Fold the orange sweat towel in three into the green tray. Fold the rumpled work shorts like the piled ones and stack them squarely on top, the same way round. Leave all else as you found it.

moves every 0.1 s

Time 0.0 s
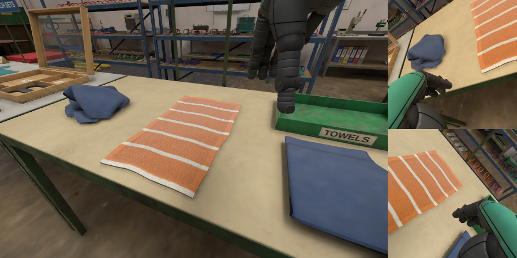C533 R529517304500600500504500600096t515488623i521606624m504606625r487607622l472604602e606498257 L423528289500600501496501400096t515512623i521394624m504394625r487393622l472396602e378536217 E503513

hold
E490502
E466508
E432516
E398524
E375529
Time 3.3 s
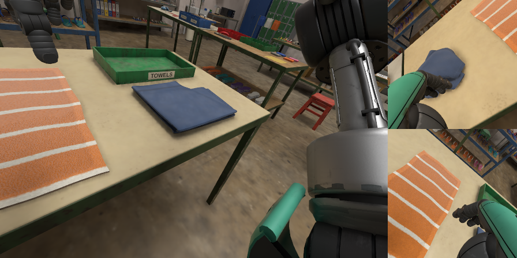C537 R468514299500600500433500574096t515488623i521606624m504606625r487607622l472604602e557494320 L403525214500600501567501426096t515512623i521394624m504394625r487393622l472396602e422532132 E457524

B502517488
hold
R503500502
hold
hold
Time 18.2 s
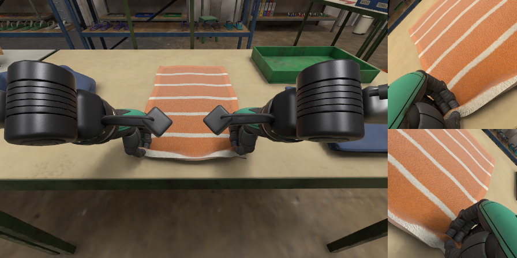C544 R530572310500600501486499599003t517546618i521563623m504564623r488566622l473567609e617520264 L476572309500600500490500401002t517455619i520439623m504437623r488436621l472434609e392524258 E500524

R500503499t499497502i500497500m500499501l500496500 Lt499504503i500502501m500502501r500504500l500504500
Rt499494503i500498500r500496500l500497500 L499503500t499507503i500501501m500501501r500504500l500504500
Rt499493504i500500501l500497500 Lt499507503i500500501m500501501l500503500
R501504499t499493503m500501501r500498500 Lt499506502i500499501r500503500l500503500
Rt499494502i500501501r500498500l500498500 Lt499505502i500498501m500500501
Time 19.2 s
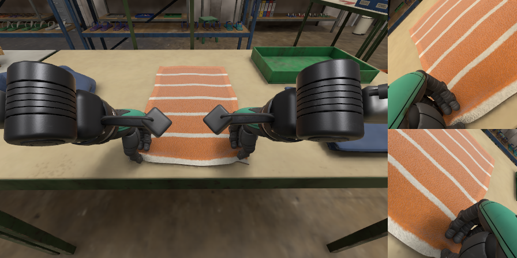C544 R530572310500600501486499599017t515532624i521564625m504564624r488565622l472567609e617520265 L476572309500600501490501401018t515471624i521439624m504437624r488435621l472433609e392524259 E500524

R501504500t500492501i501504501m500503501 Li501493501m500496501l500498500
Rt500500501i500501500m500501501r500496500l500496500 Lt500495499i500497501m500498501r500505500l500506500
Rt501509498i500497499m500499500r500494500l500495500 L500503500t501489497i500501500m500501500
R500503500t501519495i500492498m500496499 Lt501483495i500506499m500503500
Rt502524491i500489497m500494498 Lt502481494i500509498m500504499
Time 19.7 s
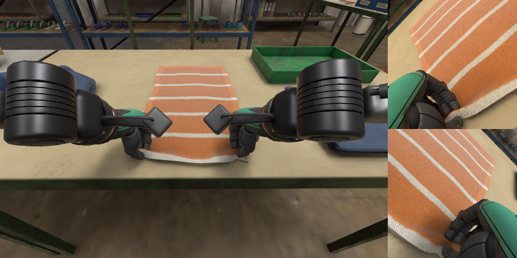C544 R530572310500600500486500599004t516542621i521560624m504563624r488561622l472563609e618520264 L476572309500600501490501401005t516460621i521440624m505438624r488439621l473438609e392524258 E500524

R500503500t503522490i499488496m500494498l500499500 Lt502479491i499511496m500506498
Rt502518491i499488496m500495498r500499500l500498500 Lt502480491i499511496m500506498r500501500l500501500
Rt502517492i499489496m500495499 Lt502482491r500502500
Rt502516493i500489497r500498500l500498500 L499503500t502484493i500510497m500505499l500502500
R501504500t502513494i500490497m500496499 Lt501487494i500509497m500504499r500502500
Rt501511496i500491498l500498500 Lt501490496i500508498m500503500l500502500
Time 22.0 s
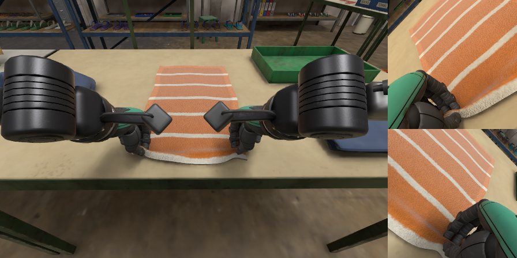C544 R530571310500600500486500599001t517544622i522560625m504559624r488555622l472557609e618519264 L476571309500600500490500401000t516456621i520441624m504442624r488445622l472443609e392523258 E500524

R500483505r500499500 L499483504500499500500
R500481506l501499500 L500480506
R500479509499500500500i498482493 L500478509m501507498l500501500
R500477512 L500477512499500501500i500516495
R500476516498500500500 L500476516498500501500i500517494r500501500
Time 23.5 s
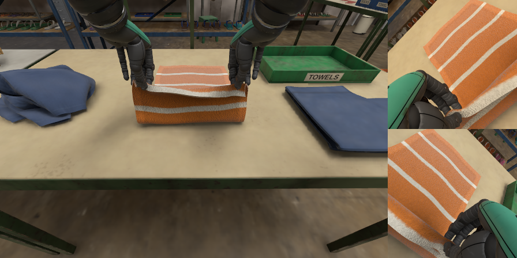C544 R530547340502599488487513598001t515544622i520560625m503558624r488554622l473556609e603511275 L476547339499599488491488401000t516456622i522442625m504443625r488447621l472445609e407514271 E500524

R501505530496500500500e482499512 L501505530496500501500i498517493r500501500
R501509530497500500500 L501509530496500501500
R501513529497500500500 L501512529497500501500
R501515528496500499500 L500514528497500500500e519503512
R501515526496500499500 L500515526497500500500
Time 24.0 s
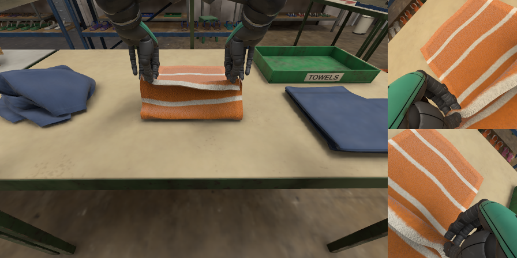C544 R530552355502598480486520597001t515544622i520560625m503558624r488554622l473556609e593513282 L476552354498598480491480402000t516456622i521442625m504443625r488448621l472446609e417516279 E500524

R500516524497500499500t504525487 L500515524497500500500
R500517522497500500500 L500517522497500500500
R500518519497500500500 L500517520497500501500
R500516516498501500500 L500516517497500501500
R500514512498501499500 L501514512
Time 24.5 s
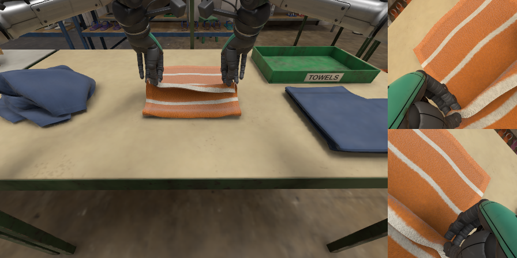C544 R530561366503596474487526596001t515544622i520560625m503558624r488554622l473556609e583518287 L475561365497596474491474404000t516456622i521442625m504443625r488448621l472446609e427519284 E500524

R501512509 L500512509499499500500
R501509507499500499500 L500509506499499500500
R500506505 L500506505499500500500
hold
R500501500
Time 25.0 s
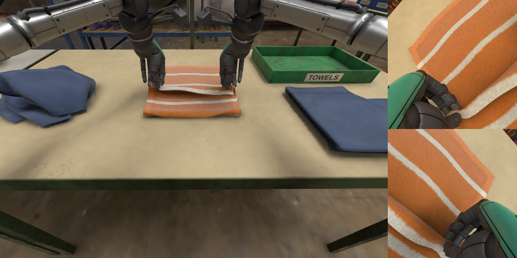C544 R530565369504596472487528595001t515544622i520560625m503558624r488554622l473556609e578520289 L475565368497596472491472405000t516456622i521442625m504443625r488448621l472446609e431522286 E500524

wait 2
L500500500
hold
R500501501 L500501502
R499502503 L500503504
R499504505500499500500 L500505506
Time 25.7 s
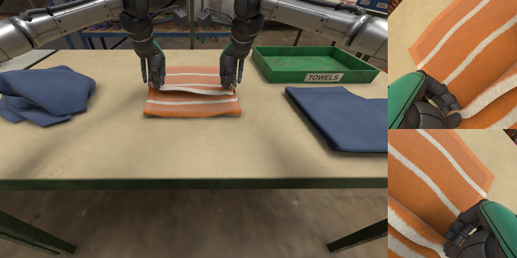C544 R530566370504596472487528595001t515544622i520560625m503558624r488554622l473556609e578521289 L475566369497596472491472404000t516456622i521442625m504443625r488448621l472446609e432522286 E500524

R499504506 L501506507
R499504505 L501505506
R499504504 L501503505
L500501503
hold
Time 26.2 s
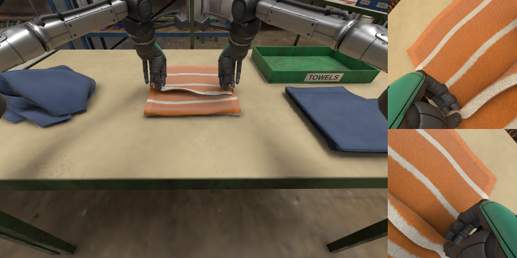C544 R530568372504596472487528595001t515544622i520560625m503558624r488554622l473556609e575522290 L475568372497596472491472404000t516456622i521442625m504443625r488448621l472446609e435523287 E500524

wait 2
Rt503522489i500483494 L500500500t503477489
Rt503519491i500485495m501494498 Lt501488495i500510496m500504498r499497500l500497500
R500499500500500501500t502513495i500489497m501496499r500501500l500501500 Lt500503500i500502499m500499500r499493500l500494500
Rt500500499i500496499m501500500r500504500l499505500 Lt499509502i500499500m500498501r500493500l500494500
R500500501t499490502i500502500m500504501r500508500l500507500 L500499500500501500500t499513502i500496500m500495500r500492500l500493500
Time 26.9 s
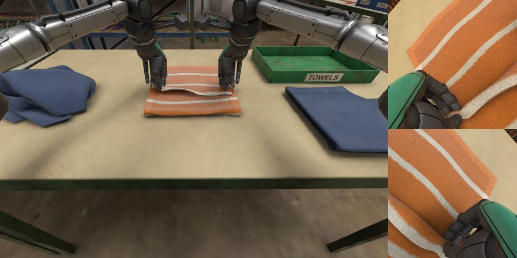C544 R530568372503596472486528595002t516542623i521559626m504558625r488555622l473557609e575522290 L476568372497596472491472404003t516460623i521442625m504442625r487442621l472441609e435523287 E500524

R500500501i500501500m500502501r500505500l500505500 Lt499511502i500497500m500496500r500496500l500496500
Rt499486502i500506500m500506500r500507500l500507500 Lt500508501i500495500m500494500r500495500l500494500
R500499500t500495501i500502500m500501500r500502500l500502500 Lt500502500i500498500m500498500r500498500l500497500
R500499501501500500500t500494500i500506500m500506500r500506500l500506500 L500499500t500504500i500495500m500495500r500495500l501494500
R500498501t500499500i500501500m500501500r500502500l500502500 L500499501t500501500i500498500m500498500r500498500l501498500
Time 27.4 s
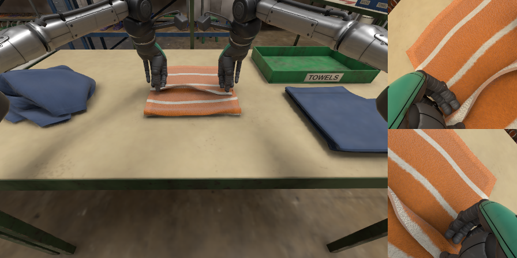C544 R530568373503596472486528595019t515529625i521564626m504564626r488564622l472566609e575522290 L476568372497596472490472405020t515471625i521436625m504436625r487435621l472433609e436523287 E500524

R500499501t500495500i500506500m500506500r500507500l500507500 L500499501501500500500t500505500i500494500m500495500r500494500l500495500
R500499501t500499500i500501500m500501500r500502500l500502500 L500499501t500502500i500498500m500498500r500498500l500498500
R499499501t500494500i500506500m500506500r500506500l500506500 L500499501t500506500i500494500m500494500r500494500l500494500
R499498502t500499500i500501500m500501500r500501500l500501500 L500498501t500502500i500498500m500498500r500498500l500498500
R500495503503500500500t500494500i500506500m500506500r500505500l500505500 L500495502503500499500t500505500i500495500m500495500r500495500l500495500
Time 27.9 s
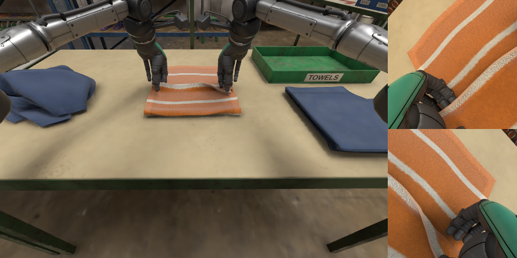C544 R530568374503596473486527595031t515524625i521570626m504570626r488571622l472573609e573522290 L475568373497596473490473404032t515477625i521429625m504429625r487429621l473427609e436523288 E500524

R501491504506500501500t500499500i500501500m500501500r500501500l500501500 L500491503506500499500t500502500i500498500m500499500r500498500l500498500
R501485504508500501500t500494500i500505500m500505500r500505500l500505500 L500485505507500499500t500505500i500496500m500496500r500496500l500496500
R500481505508500501500t501499500i500501500m500501500r500501500l500501500e507490497 L501481505507500499500t500502500i500499500m500498500r500498500l500498500e494490497
R500479506508500501500t501496500i500504500m500504500r500504500l500504500e505489498 L500480506508500499500t500503500i500497500m500497500r500497500l500497500
R500480506508500501500e506490497 L499481505508500499500m500498500
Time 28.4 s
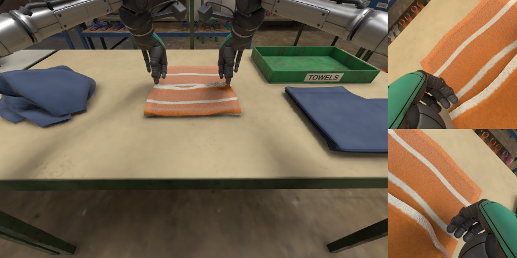C544 R530561377502599485486516598039t515520625i521574626m504574626r488575622l472577609e577519289 L476561376498599484490484402040t514481625i521425625m504425625r487424622l472423609e432520286 E500524

R500481505508500501500 L499481505508500499500
R501480505508500501500 L500480505508500499500
R501479504508500501500 L500479505509500499500
R500479504508500501500 L500480504508500499500
R500487502505500501500 L500487502505500499500
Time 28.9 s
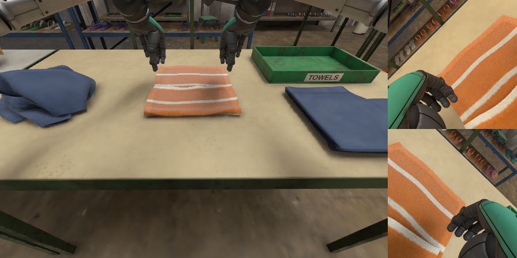C544 R530551380500600498486502599043t515518625i521576626m504576626r488577622l472579609e581516287 L475551379500600498490498401043t514482625i521424625m504424625r487423622l472421609e429517284 E500524

R499495501 L500495501502500499500
hold
hold
hold
L500499499 B501500500
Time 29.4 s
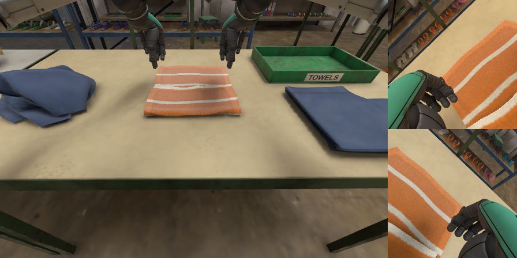C544 R530550380499600500486500599043t515518625i521576626m504576626r488577622l472579609e581515287 L475550379500600500490500401043t514482625i521424625m504424625r487423622l472421609e428517284 E500524

B505500500
B511500500
B518500500
R500502502500500500500 B523500500
B528500500
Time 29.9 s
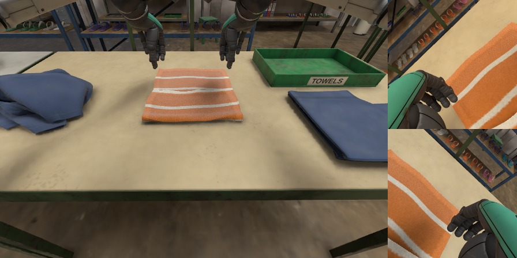C544 R530550380499600500486500599043t515518625i521576626m504576626r488577622l472579609e581515285 L475550379500600500490500401043t514482625i521424625m504424625r487423622l472421609e428517283 E500524

B530501500
B532501501
R500499500 B532501501
B531500500
B528500500
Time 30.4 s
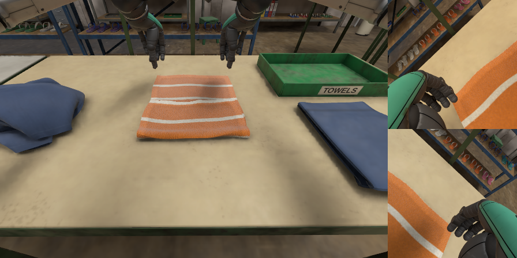C544 R530550380499600500486500599043t515518625i521576626m504576626r488577622l472579609e582515285 L475550379501600500490500401043t514482625i521424625m504424625r487423622l472421609e428517282 E500524

B525500500
B520500500
B515500500
B508500500
hold
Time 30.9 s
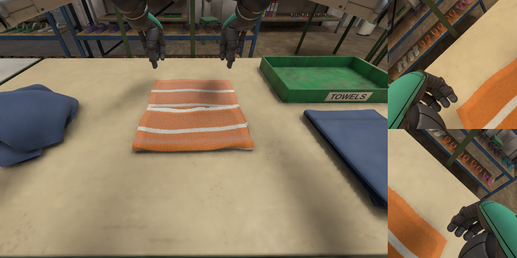C544 R530550380499600500486500599043t515518625i521576626m504576626r488577622l472579609e581515286 L475550379500600500490500401043t514482625i521424625m504424625r487423622l472421609e428517284 E500524

hold
hold
hold
hold
hold
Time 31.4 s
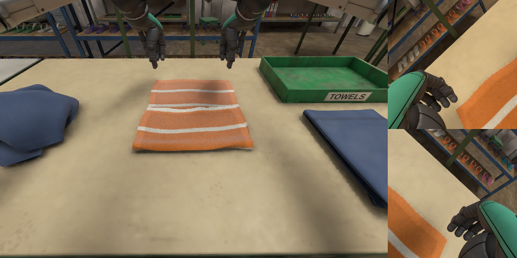C544 R530550380499600500486500599043t515518625i521576626m504576626r488577622l472579609e581515287 L475550379500600500490500401043t514482625i521424625m504424625r487423622l472421609e428517284 E500524

hold
hold
R500503502 L500503502
R501507505t500501500i500499500m500499500r500499500l500499500 L500507505t501499500r500501500l500501500
R501513508 L500513508i500501500m500501500
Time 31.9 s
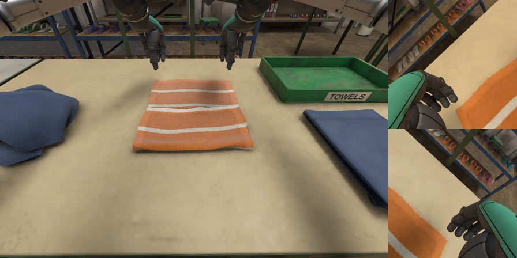C544 R530551382499600500486500599043t515518625i521576626m504576626r488577622l472578609e581516287 L475552381500600500490500401043t515482625i521424625m504424625r487424622l472422609e429518285 E500524

R502517510t500502500r500498500l500498500 L499516510t500498500i500503500m500503500r500502500l500502500
R502520511i500498500m500498500 L499519510t500495499i500502500m500501500
R501521510i500499500m500499500r500498500l500498500 L499520510t500499500i500502500m500502500r500502500
R500522508500500499500i500498500m500498500 L500521508t500497500l500501500
R500522507i500499500m500499500 L500522506t500501500
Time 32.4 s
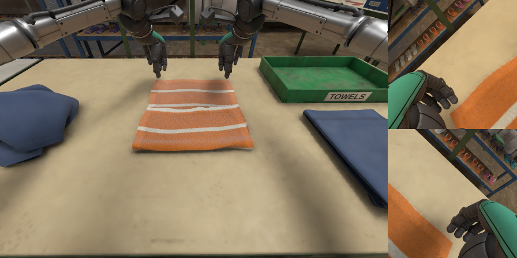C544 R530562386500600500486500599039t515520625i521574626m504574626r488574622l472576609e577521289 L475562385500600500490500401037t515478624i521427625m504426625r487426622l472424609e432523286 E500524

R501522505 L500522505t500501500
R500522503 L500521504
R500517502 L500517502
R500512501 L500512501
R500505500 L499506500
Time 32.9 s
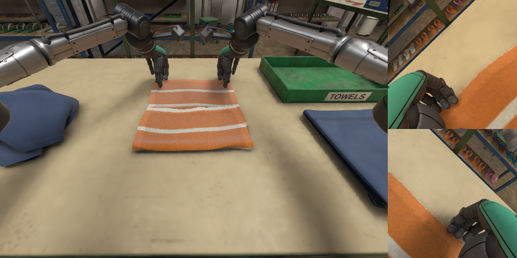C544 R530571388500600500486500599039t515520625i521573626m504573626r488574622l472576609e576526290 L475571387500600500490500401038t515479624i521427625m504427625r487426622l472424609e433527287 E500524

hold
hold
R500500500
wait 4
L500498500
hold
hold
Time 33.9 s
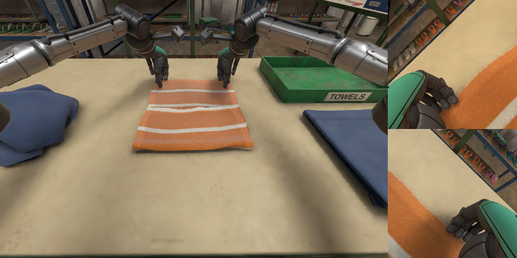C544 R530571388500600500486500599038t515520625i521573626m504573626r488574622l472576609e576526290 L475571387500600500490500401038t515479624i521427625m504427625r487426622l472424609e433527287 E500524

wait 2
R500501500 L500501499
R500502500 L501502499
R500503499 L500503500
R500503499 L500503500
R500504500 L500504500
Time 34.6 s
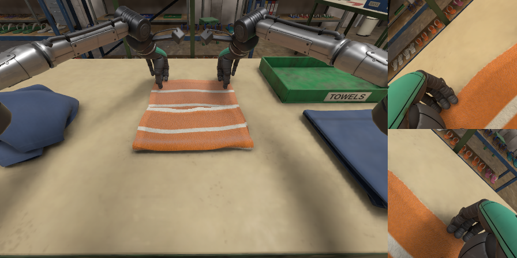C544 R530572388500600500486500599038t515520625i521573626m504573625r488574622l472576609e576527290 L475572387500600500490500401038t515479624i521427625m504427625r487426622l472424609e433528287 E500524

L500504500
Rt500501500 L500504500
L500505500
Rm500501500
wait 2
R500504500t500504499i500497499m500499500r500495500l500495500 Lt501496500i500502500m500501500r500505500l500505500
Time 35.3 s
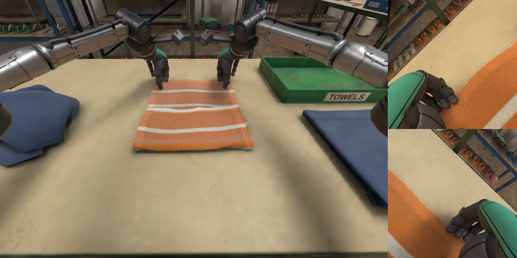C544 R530572388500600500486500599038t515520625i521573626m504573625r488574622l472576609e576527290 L475572387500600501490501401037t515479624i521427625m504427625r487426622l472424609e433529288 E500524

Rt501513497i500493498m500497499r500494500l500494500 Lt501485497i500508499m500504499l500506500
Rt502521495i500489498m500495499 Lt502474493i499514497m500507498r500505500
Rt502520495i500490498m500495499r500497500 Lt502475492i499514497m500508498r500503500l500503500
Rt502521493i500488497m500493499r500497500l500497500 Lt502481493i500511497m500507499r500504500l500504500
R501503500t501512496m500494499r500496500l500496500 Lt501495499i500505499r500505500l500505500
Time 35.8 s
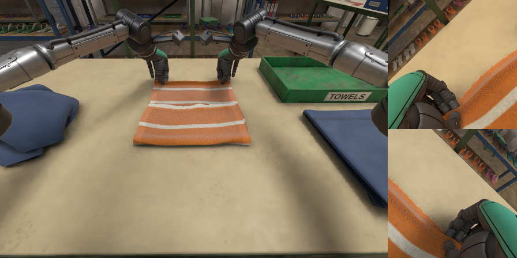C544 R530572388500600500486500599003t517545619i521561623m504565623r488566622l472569609e576527290 L475573387500600501490501401002t517455618i521439623m504436623r487434621l472432609e433529288 E500524

Rt500502500i500495499m500497500r500495500l500495500 Lt500502502i500502500m500501501l500505500
R501503500t499497502i500497500m500499501r500496500l500495500 L500503500t499505503i500501501r500504500l501504500
Rt499494503i500499501m500501502r500497500 L500504500t499507503i500500501m500500502r500503500l501503500
R501504500t499492503r500498500l501497500 Lt499506503r500503500l500503500
Rt499493502m500501501r500498500 Lt499506502i500499501r500503500
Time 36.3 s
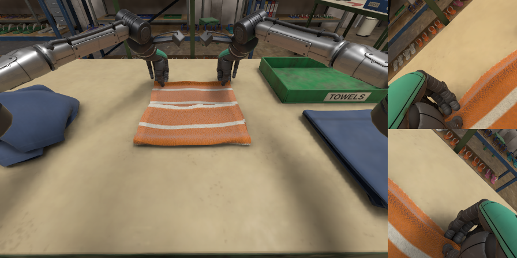C544 R530572388500600501486499599008t516539622i521561624m504563624r488561622l472562609e576527290 L475573387500600501490501401009t516462622i521439624m504437624r487440622l472438609e433529288 E500524

Rt499494502i500500501r500498500l500498500 Ll500502500
Ri500501501l500499500 Lt500504501i500499501r500501500
Rt499494502i500502501m500502501r500502500l500503500 Lt500505501i500497501m500498501r500497500l500497500
Rt499493502i500504501r500506500l500506500 Lt500507502i500495501m500497501r500494500l500493500
Rt500492502i500505501m500503501r500507500l500507500 Lt500507502r500493500l500493500
Rt500492501l500504500 Lt500507501i500495501m500497501
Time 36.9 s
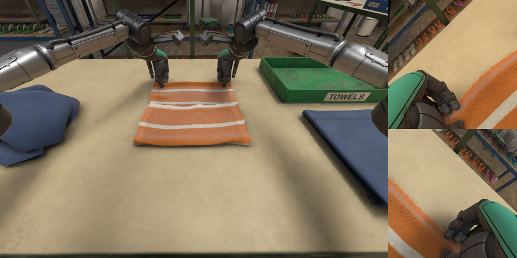C544 R530572388500600501486499599016t515533624i521563625m504564624r488565622l472567609e576527291 L475573387500600501490501401016t515468624i521437625m504436625r487436621l472433609e433529288 E500524

Rt500493501i500505500 Lt499506501i500496501m500497501
Rt499494501i500504500m499502501 Lt499506501i500496501m500497501
R500505501t499495501i500504501 Lm500497501
Rt499499501i500502501r500496500l500496500 L499505501t500498500i500501500m500500501r500505500l500505500
Rt501511497i500495499m500498499r500495500l500495500 Lt500491498i500505499m500502500r500507500l500506500
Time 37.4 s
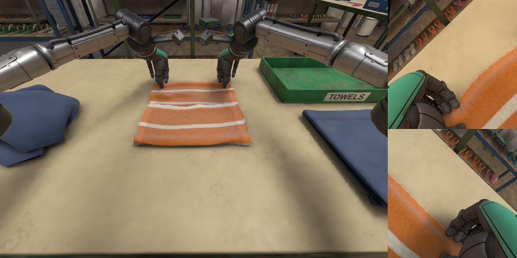C544 R530572388500600500486499599023t515528624i521566625m504566625r488566622l472567609e576527291 L475572387500600501490501401021t515472625i521435625m504435625r487435622l472433609e433529288 E500524

R501505501t502523492i500489496m501494498 Lt501484496i500508498m500504499
Rt503528489i500486495m501492497r500497500 Lt501485496i500508498m500504499l500503500
Rt502521491i499489496l500499500 Lt502482493i499510497m500505498r500502500l500502500
Ri499490497m500496499l500499500 Lt502483493i499510497m500505499r500502500l500502500
Rt502517492i499488497m500496500r500499500l500498500 Lt502480490i499513495m500506498l500502500
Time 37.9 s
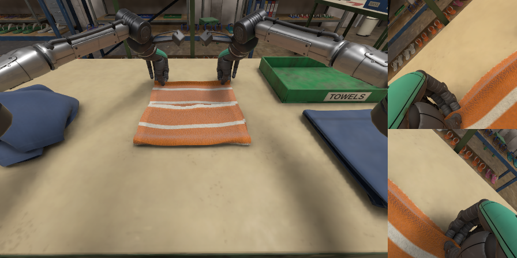C544 R530572388500600500486500599000t516544620i521560623m505559623r488560622l472563609e576527290 L475573387500600501490501401001t516457621i521441624m504441623r487442622l472439609e433529288 E500524

R501504501r500498500l500498500 Lt503479490i500514495r500502500l500502500
Rt502518491i500486496m500495499r500497500l500498500 L499504500m500505498r500502500l500502500
R501505500t502519490m500495498l500497500 L499505500t502481491
Rt502519491i499486495m500495498r500498500 Lt502483492i499513496m500505499l500502500
Rt502518492 Lt501485493i498512496m500504499r500501500
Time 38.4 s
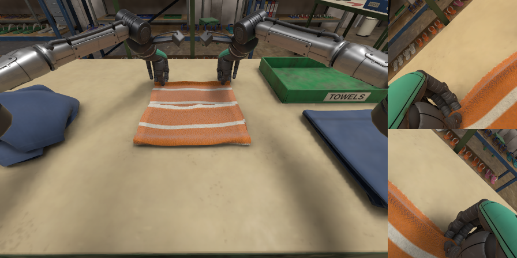C544 R530572388500600501486499599000t516545621i521560624m504558623r488557622l472559609e576527290 L475573387500600501490501401000t516457622i522441625m504442624r487444621l472442609e433529288 E500524

Rt502519491i499485495m500494499r500498500l500499500 Lt502479490i498515495m501506498
Rt503520490m500494498 Lt502477489i499516494r500502500l501501500
Ri499484494l500499500 Li499516494m501506498
Rt503521490m500494498r500499500l500498500 Lt503477488i499517494m500507498l500501500
Ri499484494
Lt503476488r500501500l500501500
Rt503522489i500483494m501493497r500499500 Li499517493m500507497l500501500
R501505501 Lt503475487r500501500
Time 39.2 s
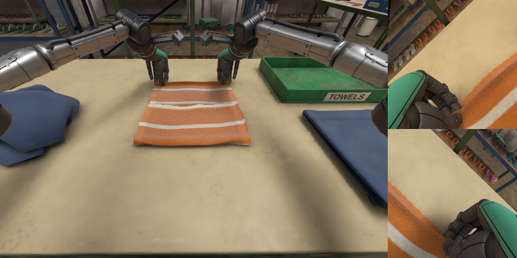C544 R530572388500600501486499599000t516545621i522560625m504557624r488554622l472556609e576527291 L475573387501600501490501401000t517457622i522442625m504444624r487447621l472445609e433529288 E500524

Rl500499500 Ll500501500
Ri498483493m500493497r500499500
hold
L500505500i497517493
R501503501 L500503500
R501500500 L500500500
R501496500 L499495500i500518493
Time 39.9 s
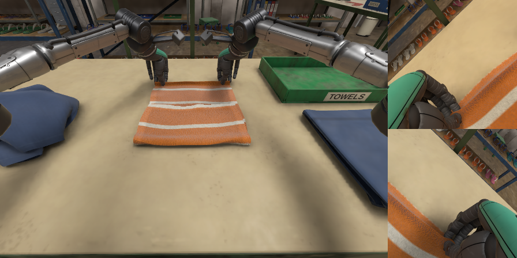C544 R530572388500600500486499599000t516545621i521560625m504557624r488553622l472555609e576527290 L475572387501600501490501401000t516457622i520442625m503445624r487447621l472446609e433529288 E500524

R501491498 L499490498
R500485496 L499484496
R500481494 L499480494499499501500r500501500
R500479493 L499478492
R501478490 L500478490500500500500
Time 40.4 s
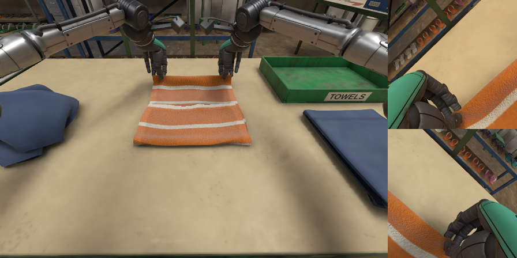C544 R530565386500600500486500599000t516545621i521560625m504557624r488553622l472555609e578524289 L475565385500600499491499400000t516457622i521442625m503444624r487448621l472446609e432525287 E500524

R500477486501500500500 L500477486501500500500
R500476482502500500500 L499476482502500500500
R501478478503500501500i499482493e523487490 L500478477503500500500e477488490
R501479475503500501500 L500480475503500500500
R500483473503500501500 L500484473503500500500
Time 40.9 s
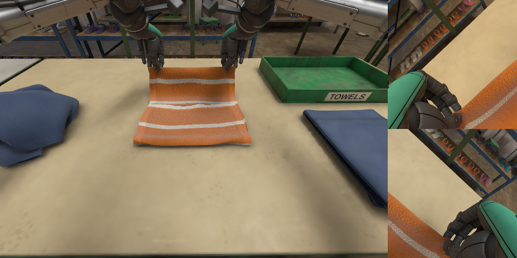C544 R531553377499600504486496599000t517545621i522559625m504556624r488553622l472555609e588518285 L475553376500600504490504401000t516457622i521442625m503444624r487448621l472446609e422520282 E500524

R500487473503500500500m500493497 L499487473503500499500
R500490472503500500500 L499489472504500499500
R500491470504500501500t502523488 L500491470504500499500
R500492469504500501500e523495484 L500493469504500500500e478496485
R501495469504500501500e521495484 L500496468504500500500m501507497e479497485
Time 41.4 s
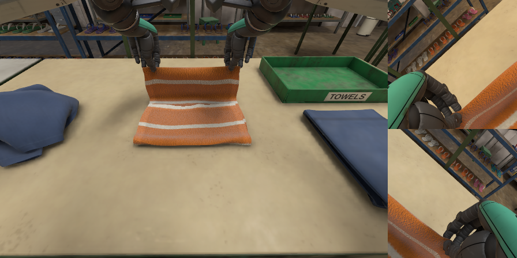C544 R531548363498599512486488598000t517545621i523560625m503556624r488553622l472555609e600515278 L476548362501599512491512401000t517457622i521442625m503444624r487448621l472446609e410518275 E500524

R500499469504500501500r500499500 L500499469504500500500e479499484
R500503469504500500500 L500503469504500499500e481501485
R500506470505500500500 L499506470505501499500l500501500
R500509470505500500500 L499509470505501499500
R500511470505500501500 L499511470504500499500
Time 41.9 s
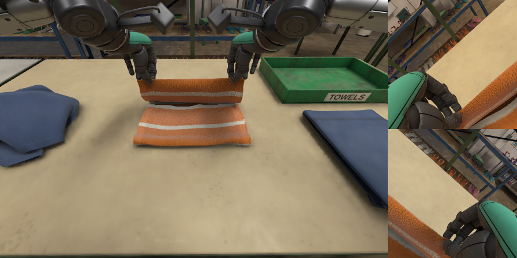C544 R531550348497598521487479597000t517545621i523560625m503556624r488552622l472555609e610516271 L476550347502598521490521403000t517457622i521442625m504444624r487448621l472446609e400519267 E500524

R500512472504500501500 L500512472504500500500
R500515473504499501500 L500515473505500500500
R500518475504500500500 L500517475505500500500
R501519477504500500500l500499500 L500519477504500499500
R501519479504500500500 L500520479503500499500
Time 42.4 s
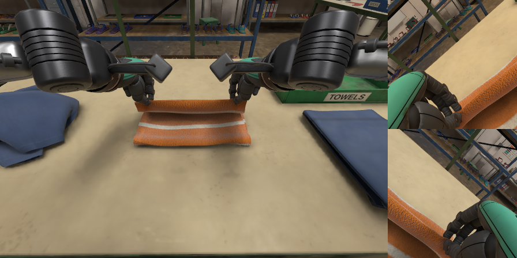C544 R531557335496596529487471595000t517546621i523560625m503556624r488552622l472555609e616521266 L476557334503596529491529405000t517457622i521442626m504444624r487448621l472447609e394524261 E500524

R500518482503500501500m501493497 L500518482503500499500
R500516485503500501500e505505495 L500516485502500500500e495504494
R500514488 L500513488502500500500
R500511490 L499511491
R500509493 L499508493
